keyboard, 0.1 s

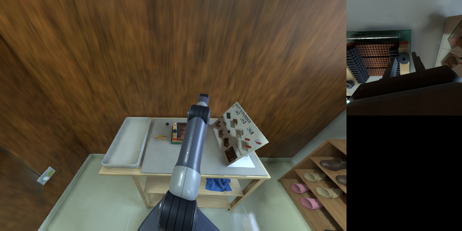R 217 636 733, 0 100 1, 97 0 23, 42. Base. Camera 1566, 0 61 79, 100 0 0

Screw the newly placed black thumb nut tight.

> q12
